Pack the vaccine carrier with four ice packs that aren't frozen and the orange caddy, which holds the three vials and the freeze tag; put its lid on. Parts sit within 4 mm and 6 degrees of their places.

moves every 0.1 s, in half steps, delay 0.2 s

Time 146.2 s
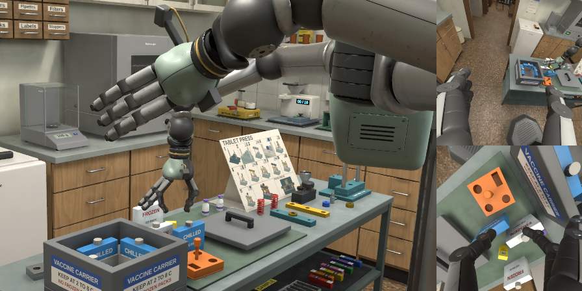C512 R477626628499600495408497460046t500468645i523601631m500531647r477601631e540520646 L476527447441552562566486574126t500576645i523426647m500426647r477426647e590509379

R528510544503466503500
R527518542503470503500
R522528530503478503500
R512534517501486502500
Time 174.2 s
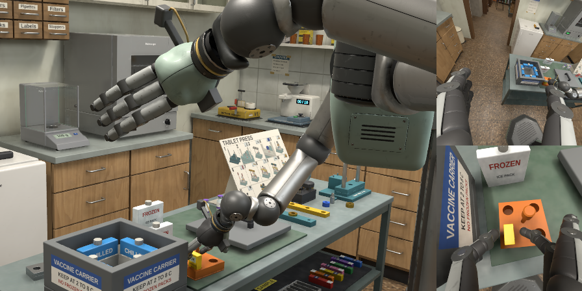C512 R492650601458576549572495569037t500472644i523595636m500527646r477595636e572577629 L476527446441552562566486574126t500576645i523426647m500426647r477426647e590509379

R504414501e450428545
R503412503500502498500e465432541
R503414503e474444531
R504428501
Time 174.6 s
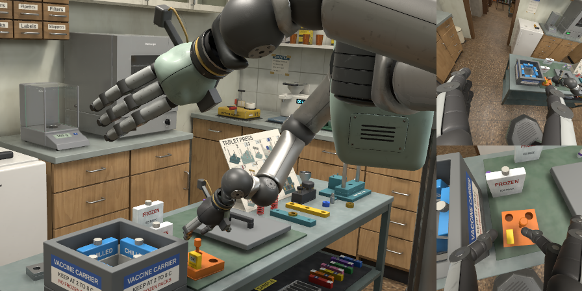C512 R492634601458576549572495569041t500470644i523601630m500529646r477601630e561564637 L476527447441552562566486574126t500576645i523426647m500426647r477426647e590509379

R502448500
R502466500
hold
hold
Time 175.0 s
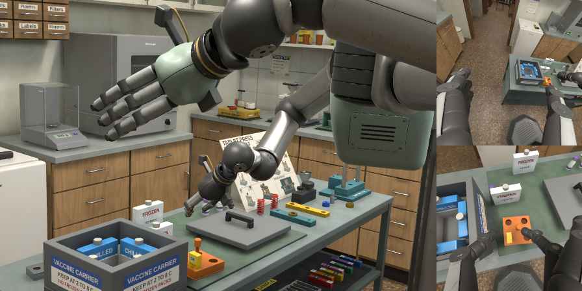C512 R492619602459577550573494569041t500470644i523602629m500529646r477602629e557554643 L476527447441552562566486574126t500576645i523426647m500426647r477426647e590509379

hold
hold
B500499500
B499492500
B497479500
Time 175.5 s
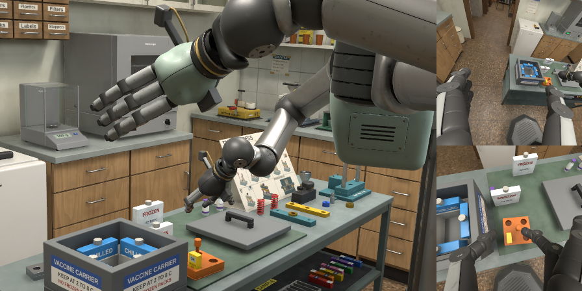C512 R492617602459577550573494568041t500470644i523602629m500529646r477602629e557554643 L476527447441552562566486574126t500576645i523426647m500426647r477426647e590509379

B496465500
B494453500
B493445500
B492440500
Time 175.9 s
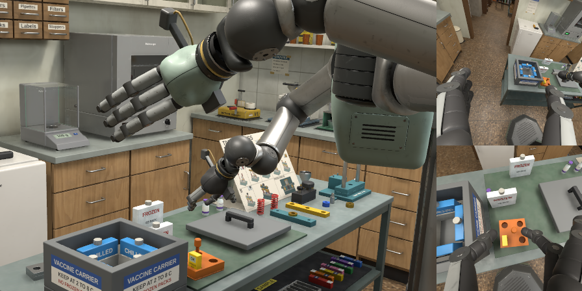C512 R494617608460576550573493568041t500470644i523602629m500529646r477602629e560554651 L478528452441552562566485574126t500576645i523426647m500426647r477426647e593509387

R502498500 B493441500
B493443500
B494450500
B495460500
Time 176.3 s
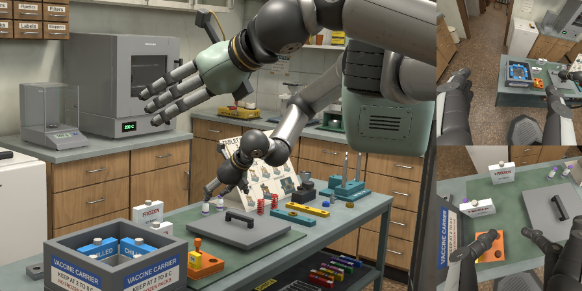C512 R505617634459577550573494568041t500470644i523602629m500529646r477602629e570554675 L489527479441552562566486574126t500576645i523426647m500426647r477426647e603509411

B496470500
B498484500
hold
hold
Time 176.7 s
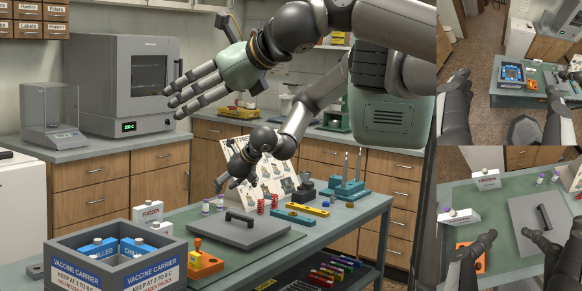C512 R512617652459577549573494569041t500470644i523602629m500529646r477602629e576554692 L496527497441552562566486574126t500576645i523426647m500426647r477426647e610509428

hold
hold
hold
hold
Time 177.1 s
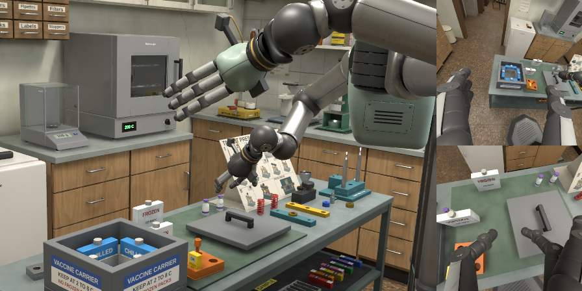C512 R511617651459577550573494569041t500470644i523602629m500529646r477602629e576554693 L495527495441552562565485574126t500576645i523426647m500426647r477426647e610509429

hold
hold
hold
hold
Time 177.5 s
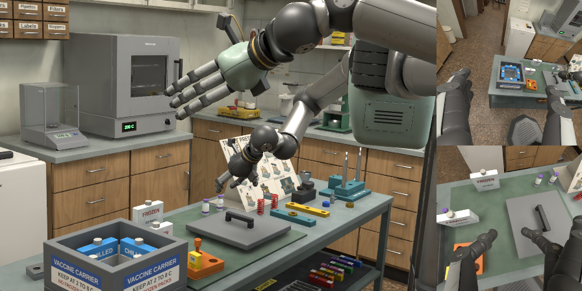C512 R512617652459577550573494568041t500470644i523602629m500529646r477602629e577554693 L496527497441552562566486574126t500576645i523426647m500426647r477426647e610509429

R499504522500504500500t500499501m500501501
R492510550500506502500
R489518571501508502500
R485522585503512503500t500499500
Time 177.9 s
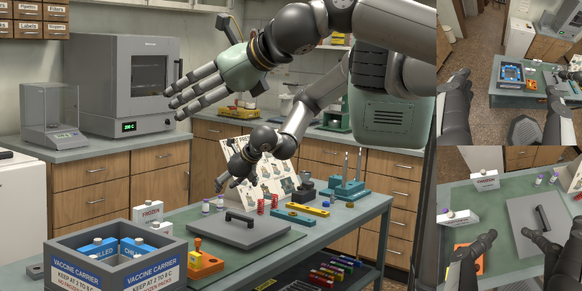C512 R511617653460577550573494568041t500470645i523602629m500529646r477602629e578554693 L496527496441552562566486574126t500576645i523426647m500426647r477426647e610509429

R483524586501512504500
R482522580501510504500
R485520577503512503500
R484518572503512503500e554572439
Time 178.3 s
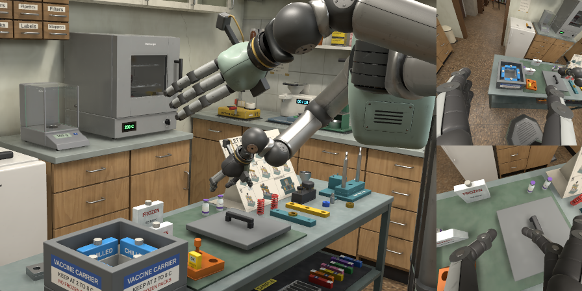C512 R507622670463576553578495562044t500468645i523602629m500530647r477602629e588563691 L496527497441552562566486574126t500576645i523426647m500426647r477426647e610509429

R487518571503510503500e556566438
R487522579503510503500e543556434
R482524590503512505500e524548434
R481528594503512505500
